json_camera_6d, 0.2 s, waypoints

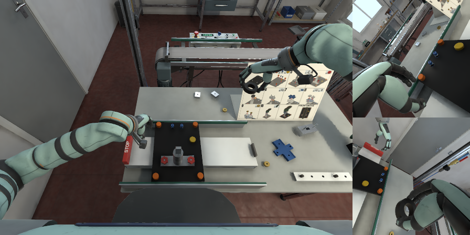R 251 -103 527, 0 57 82, -87 -41 28, 38, tips 13 13 104, 18 63 105, 4 64 105. L -117 53 604, 1 57 82, -35 77 -53, 37, tips 13 -15 104, 20 -64 105, 5 -64 105. Base. Head 0 54. Camera 718, 1 -57 -82
{"right": {"position": [0.251, -0.103, 0.527], "rotation": [-0.497, 0.716, -0.490, -0.868, -0.409, 0.282], "gripper": 0.038, "thumb": [0.013, 0.013, 0.104], "index": [0.018, 0.063, 0.105], "middle": [0.004, 0.064, 0.105]}, "left": {"position": [-0.117, 0.053, 0.604], "rotation": [0.938, 0.281, -0.202, -0.346, 0.775, -0.529], "gripper": 0.037, "thumb": [0.013, -0.015, 0.104], "index": [0.020, -0.064, 0.105], "middle": [0.005, -0.064, 0.105]}, "base": [0.000, 0.000, 0.000], "head": [0.002, 0.948]}

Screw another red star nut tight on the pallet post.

{"right": {"position": [0.269, -0.101, 0.530], "rotation": [-0.498, 0.711, -0.497, -0.867, -0.418, 0.271], "gripper": 0.023, "thumb": [0.013, 0.030, 0.101], "index": [0.017, 0.053, 0.103], "middle": [0.004, 0.058, 0.104]}, "left": {"position": [-0.102, 0.052, 0.602], "rotation": [0.938, 0.290, -0.189, -0.346, 0.772, -0.534], "gripper": 0.037, "thumb": [0.013, -0.015, 0.104], "index": [0.020, -0.065, 0.105], "middle": [0.005, -0.065, 0.105]}, "base": [0.000, -0.001, 0.000], "head": [0.001, 0.948]}
